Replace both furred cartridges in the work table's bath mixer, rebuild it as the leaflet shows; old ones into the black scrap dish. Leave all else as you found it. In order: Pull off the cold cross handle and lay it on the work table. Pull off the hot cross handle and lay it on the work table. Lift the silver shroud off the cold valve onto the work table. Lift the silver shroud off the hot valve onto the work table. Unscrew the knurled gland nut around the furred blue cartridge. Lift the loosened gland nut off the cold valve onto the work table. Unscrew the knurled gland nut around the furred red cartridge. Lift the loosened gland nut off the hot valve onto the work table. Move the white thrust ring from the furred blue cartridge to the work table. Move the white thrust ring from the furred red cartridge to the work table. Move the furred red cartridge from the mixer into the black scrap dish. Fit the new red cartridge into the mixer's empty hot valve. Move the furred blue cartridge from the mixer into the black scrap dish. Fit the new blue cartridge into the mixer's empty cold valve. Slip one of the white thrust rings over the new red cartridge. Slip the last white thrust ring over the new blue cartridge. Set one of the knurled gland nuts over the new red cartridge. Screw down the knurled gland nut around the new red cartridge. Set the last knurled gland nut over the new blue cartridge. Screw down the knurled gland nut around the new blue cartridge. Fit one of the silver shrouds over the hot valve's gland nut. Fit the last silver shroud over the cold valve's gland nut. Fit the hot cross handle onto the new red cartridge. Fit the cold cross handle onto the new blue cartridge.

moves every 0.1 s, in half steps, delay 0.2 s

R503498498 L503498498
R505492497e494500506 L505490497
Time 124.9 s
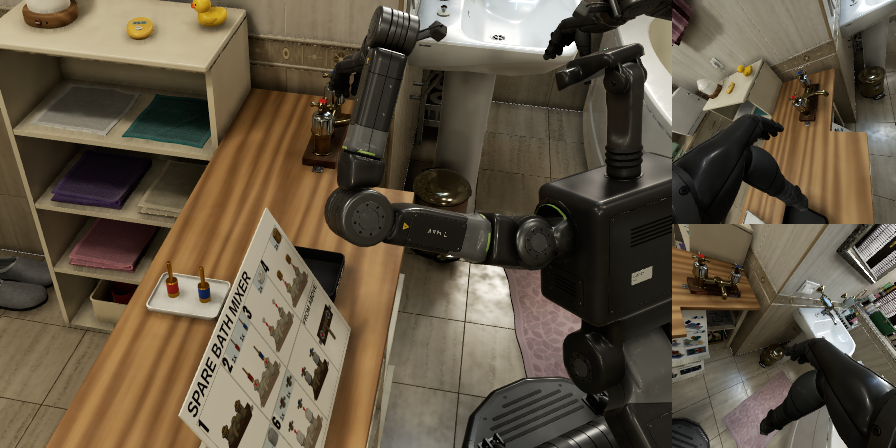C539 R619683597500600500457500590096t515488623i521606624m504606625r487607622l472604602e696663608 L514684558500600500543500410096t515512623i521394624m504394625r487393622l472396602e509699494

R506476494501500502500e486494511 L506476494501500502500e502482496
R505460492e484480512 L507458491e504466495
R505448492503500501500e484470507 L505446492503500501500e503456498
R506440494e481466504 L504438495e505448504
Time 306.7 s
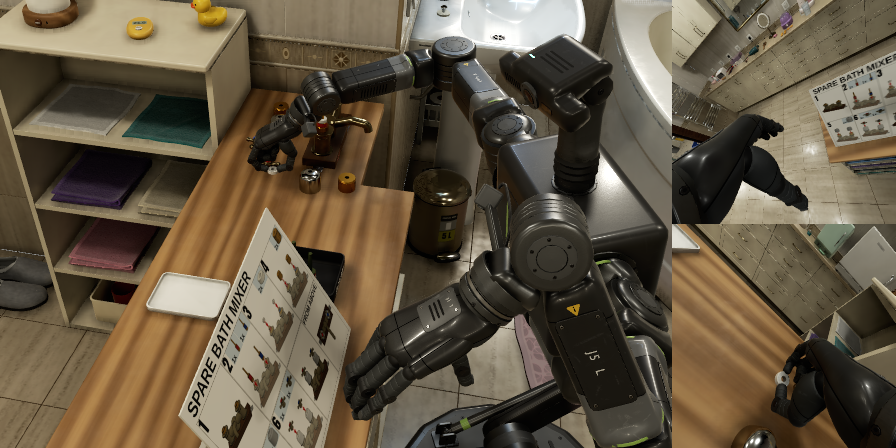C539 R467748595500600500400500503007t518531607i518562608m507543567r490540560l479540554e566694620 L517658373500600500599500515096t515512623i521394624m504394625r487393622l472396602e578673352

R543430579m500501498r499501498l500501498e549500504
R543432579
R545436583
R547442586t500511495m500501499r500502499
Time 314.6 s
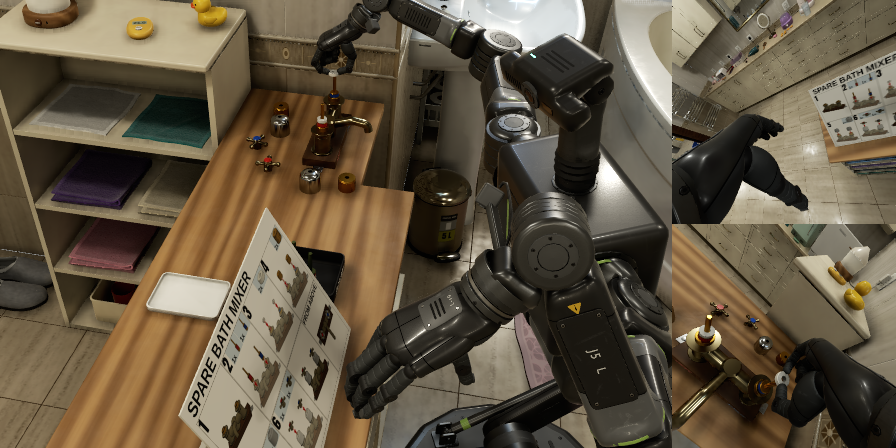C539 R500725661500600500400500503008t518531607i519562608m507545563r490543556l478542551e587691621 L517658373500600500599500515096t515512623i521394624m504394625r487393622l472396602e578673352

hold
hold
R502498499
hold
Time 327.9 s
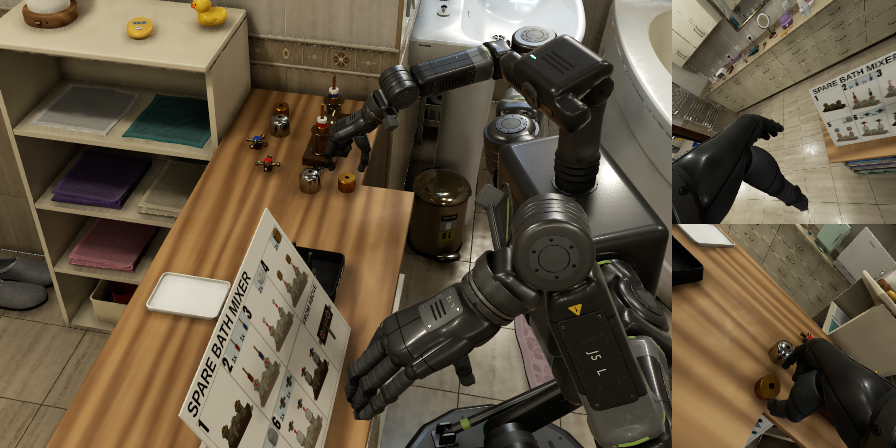C539 R507747596500600500400500504033t515513624i515580626m507543575r490540567l479539559e606686617 L517658373500600500599500515096t515512623i521394624m504394625r487393622l472396602e578673352

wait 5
R498500501
hold
hold
hold
R502510499t500501500i500499500
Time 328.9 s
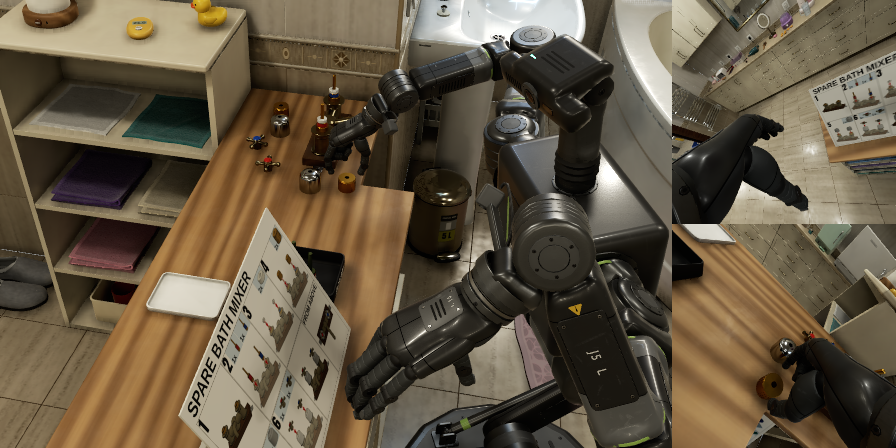C539 R507749596500600500400500503033t515513624i515580626m507543575r490540566l479539559e605686617 L517658373500600500599500515096t515512623i521394624m504394625r487393622l472396602e578673352

R502520496t500506499i500494499m500500499
R502526496t500502500i500498500
R502524499t500504500i500496500
R500516500t500510499i501490499m500500498r500500498l500500498
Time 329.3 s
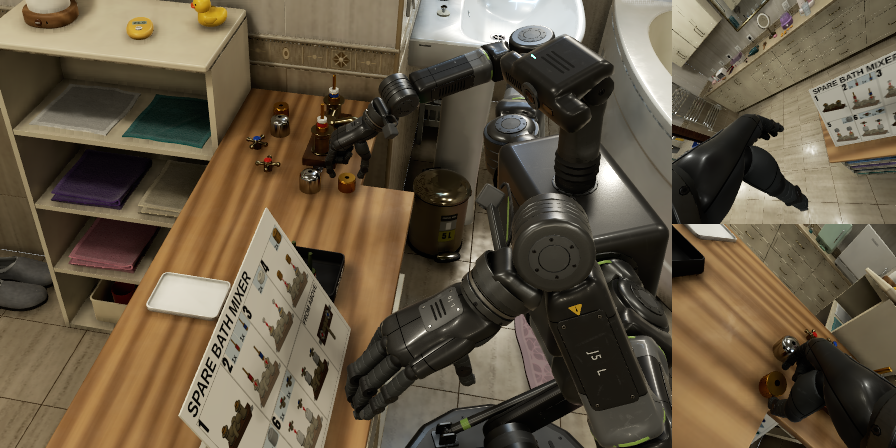C539 R507752595500600500400500503028t515517624i515576625m507543574r490540566l479539559e605686617 L517658373500600500599500515096t515512623i521394624m504394625r487393622l472396602e578673352

Rt500501500i500498500m500501500r500500501l500499500
Ri500503500r500500501l500500501
Ri500505500
Rt500501500i500497500m500500501
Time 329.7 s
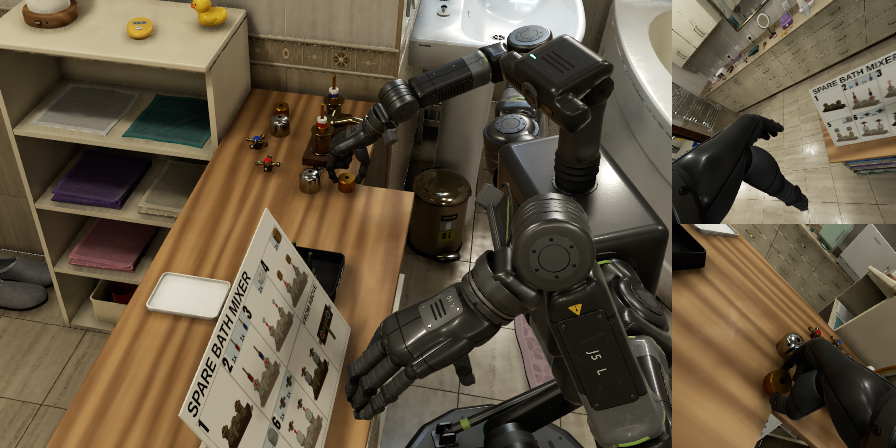C539 R508754595500600500400500503024t515520624i515573625m507544573r490540566l479539559e605686617 L517658373500600500599500515096t515512623i521394624m504394625r487393622l472396602e578673352

Rt500505500i500496500
Ri500496500
Rt500499500i500496500
Rt500503499i500495499r500500499
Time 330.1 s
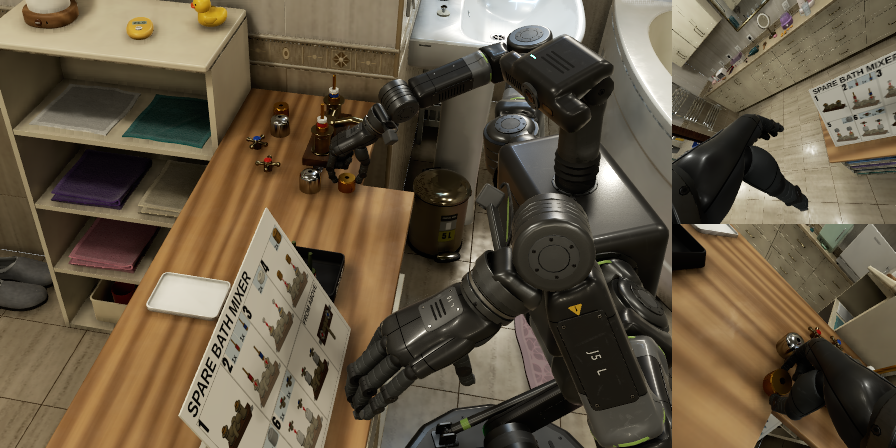C539 R508755595500600500400500503023t515520624i515572625m507544574r490540566l479539560e605686617 L517658373500600500599500515096t515512623i521394624m504394625r487393622l472396602e578673352

Rt501513498i501487497m500500497r500500497l500500498
Rt502522495i503481495
Rt502523494i503480494m500500497r500500497l501500497
R499496498t502523494i503478494m500500497r500500497
R499486498m500500497r500500497l501501498
R498472501t501519496i502481495m500500497r500500497l500500498
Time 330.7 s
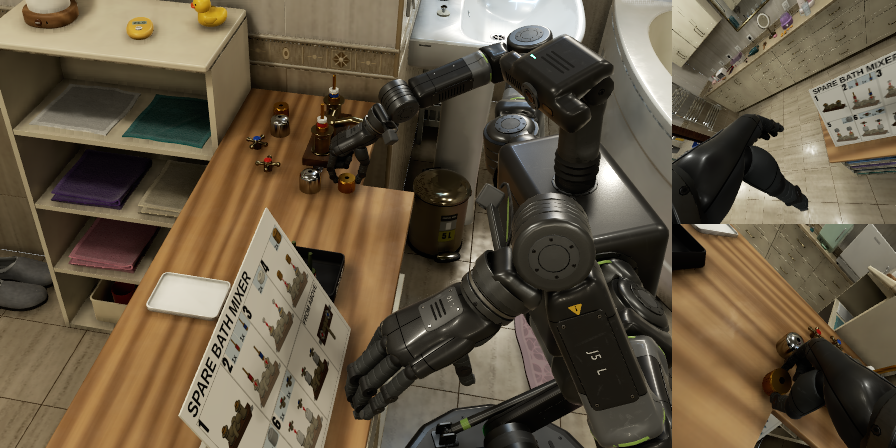C539 R508755595500600500400500503019t515523624i516570625m507544571r490540563l479539557e605686617 L517658373500600500599500515096t515512623i521394624m504394625r487393622l472396602e578673352

R494452513500494500500t501512498i501488498m500500497r500500497l500500498e508500498
R486432527500488500500t501510498i501491498m500500497l500500498e506502499
R479420543500484500500t501512497i501488497m500500497r500501497l500501498e498502501
R475414552499480498500t501515497i502485496m500500497l500501498e484506505
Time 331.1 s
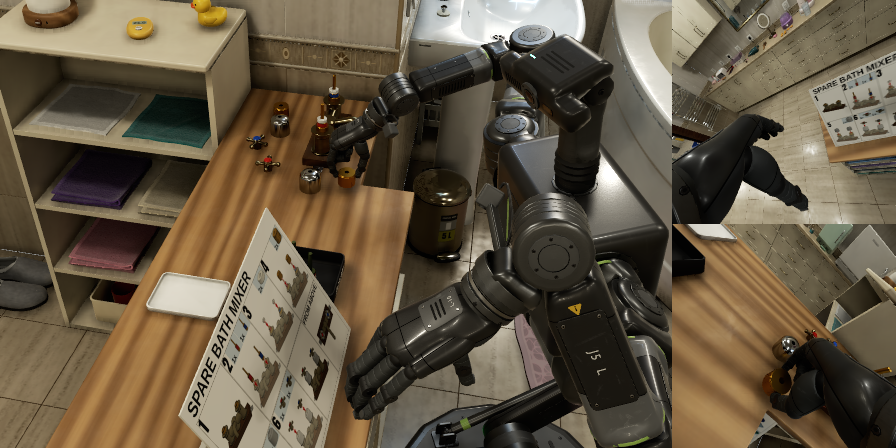C539 R507749596500600500400500502020t515522624i515570625m507544567r490540560l479540555e606686617 L517658373500600500599500515096t515512623i521394624m504394625r487393622l472396602e578673352

R472410554499476498500t501517496i502483495m500501498l500501498e471514510
R472410554500474500500t502520495i503481495r499501499
R471410557501476502500t502522494i503480494m500501499l500501499
R473416556500476500500t502523494i503479494r500502499
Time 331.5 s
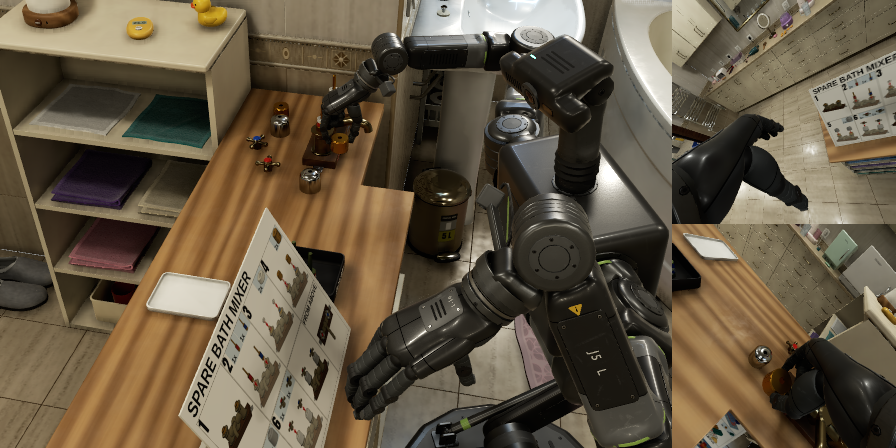C539 R502732607501600500401501488020t515522624i515570625m507544564r490541557l478541552e603688618 L517658373500600500599500515096t515512623i521394624m504394625r487393622l472396602e578673352

R473424556500476500500
R473442553500478500500
R480478540502482499500
R484510528502488499500
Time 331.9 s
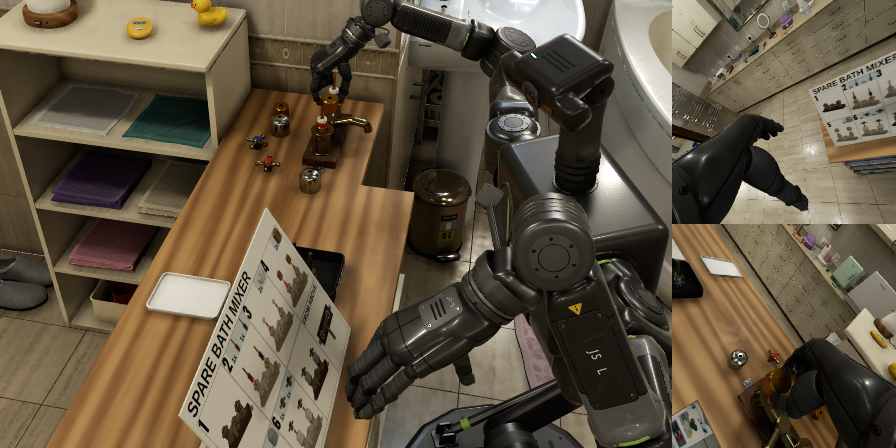C539 R496714619500600499405500470020t515523624i515570625m507545563r490543556l478542551e591689620 L517658373500600500599500515096t515512623i521394624m504394625r487393622l472396602e579673352

R493534516502494499500
R499546505
R502542499
R502532499
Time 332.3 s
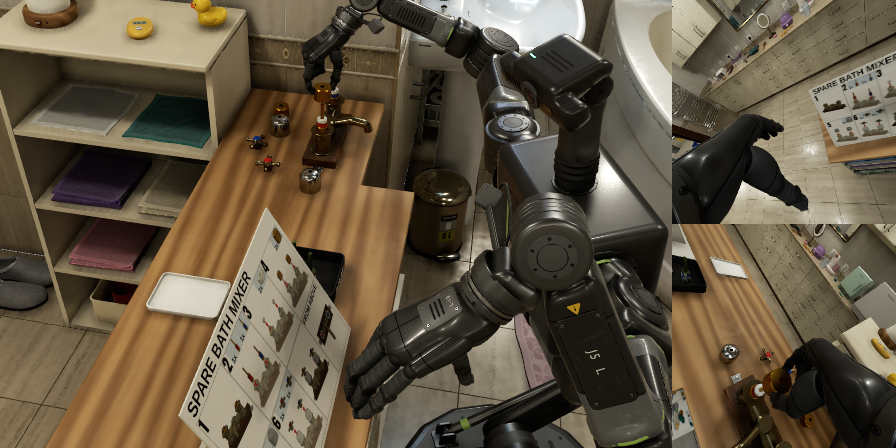C539 R493715626501600500408500461020t515523624i515570625m507545563r490543556l478542551e585690621 L517658373500600500599500515096t515512623i521394624m504394625r487393622l472396602e578673352

R501516497
hold
hold
hold
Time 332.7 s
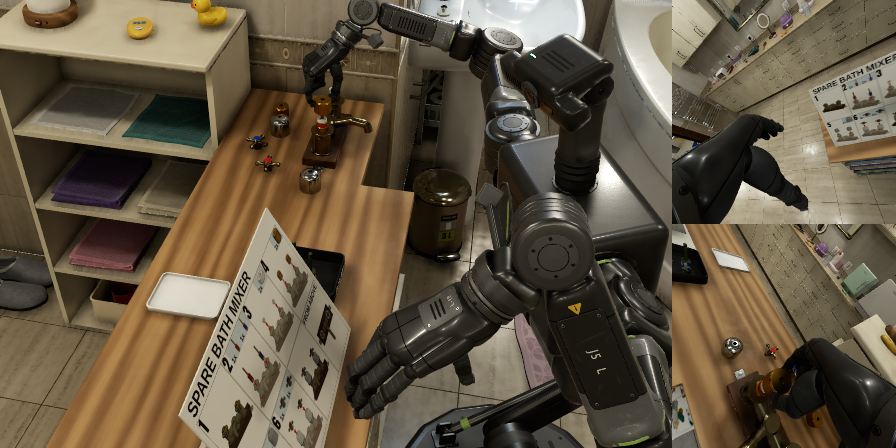C539 R493722626501600500408501461020t515523624i515570625m507545563r490543556l478542551e587690621 L517658373500600500599500515096t515512623i521394624m504394625r487393622l472396602e578673352

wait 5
R499496498
hold
hold
hold
R501500497
R500504500
R498506501
R498506501
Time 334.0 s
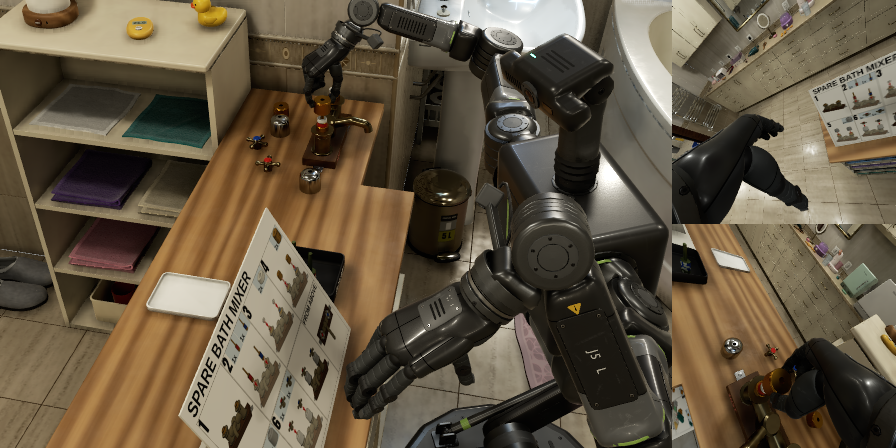C539 R493722625501600500408501461020t515523624i515570625m507545563r490543556l478542551e587690621 L517658373500600500599500515096t515512623i521394624m504394625r487393622l472396602e578673352

R499506498
R501504497
R501504497
R500504500
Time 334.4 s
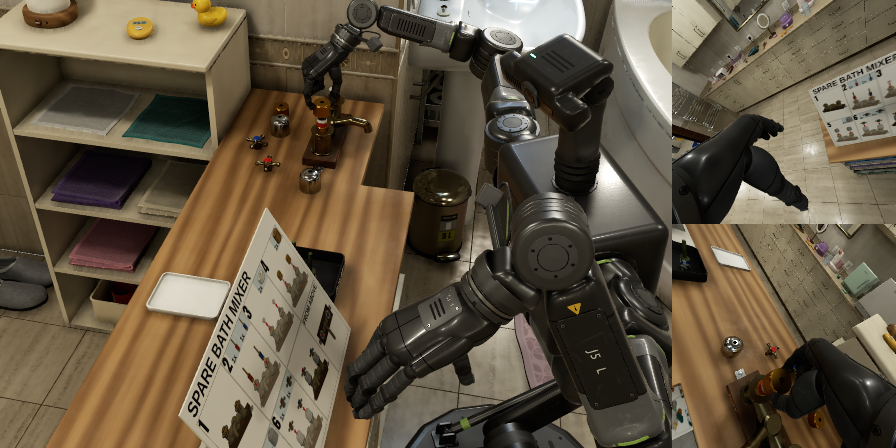C539 R493724626501600500408501461020t515523624i515570625m507545563r490543556l478542551e587690621 L517658373500600500599500515096t515512623i521394624m504394625r487393622l472396602e578673352

R500506500
R500508500
R501508497
R501508497
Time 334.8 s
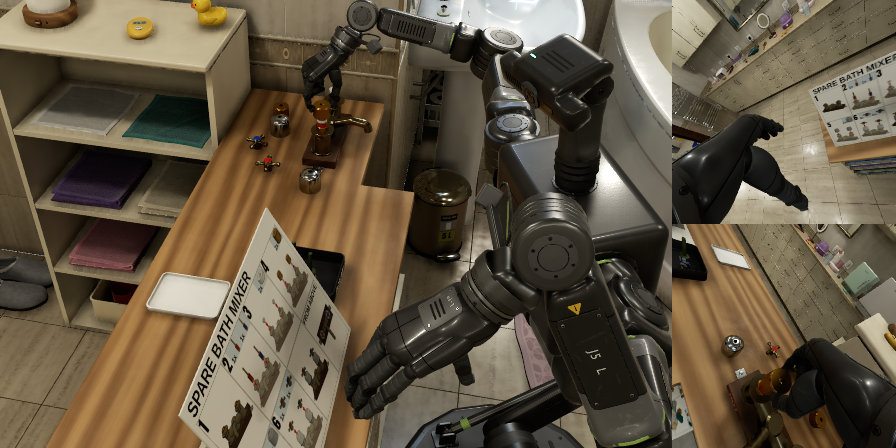C539 R493725626501600500408501461020t515523624i515570625m507545563r490543556l478542551e587690621 L517658373500600500599500515096t515512623i521394624m504394625r487393622l472396602e578673352

R501508497
R500510500
R500510500
R499510498
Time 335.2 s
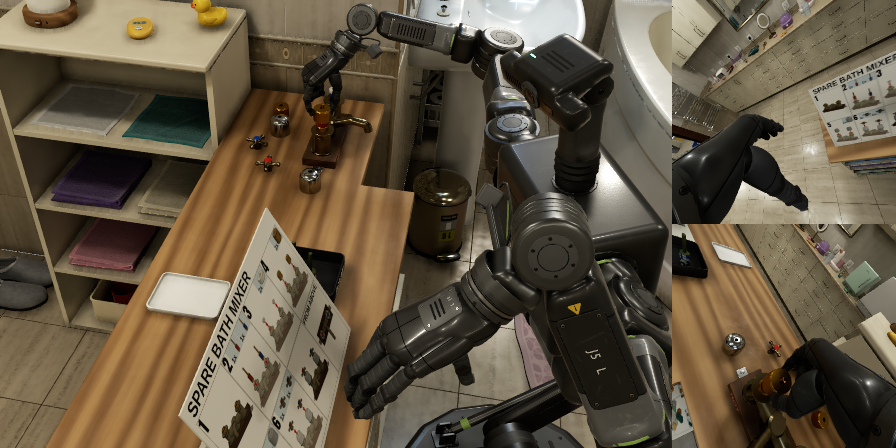C539 R493728626501600500408501461020t515523624i515570625m507545563r490543556l478542551e588690621 L517658373500600500599500515096t515512623i521394624m504394625r487393622l472396602e578673352

R501508497
R501508497
R499508498
R499506498
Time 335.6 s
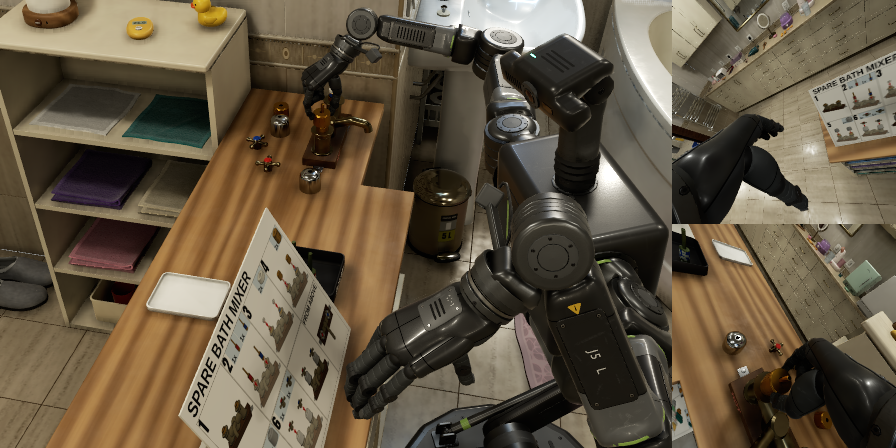C539 R493730626501600500408501461020t515523624i515570625m507545563r490543556l478542551e588690621 L517658373500600500599500515096t515512623i521394624m504394625r487393622l472396602e578673352

R499504498t500522494
R499504498
hold
R499498498
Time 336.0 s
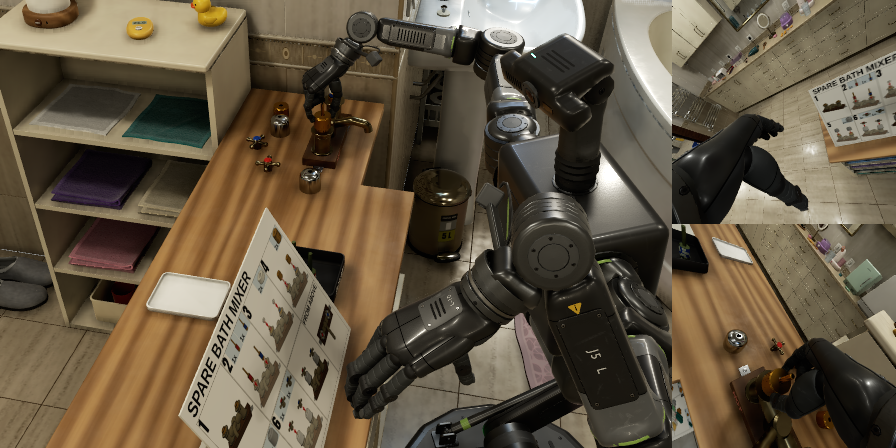C539 R493732626500600500408500461020t515522624i515569625m507545563r490543556l478542551e589689621 L517658373500600500599500515096t515512623i521394624m504394625r487393622l472396602e578673352

hold
hold
hold
hold
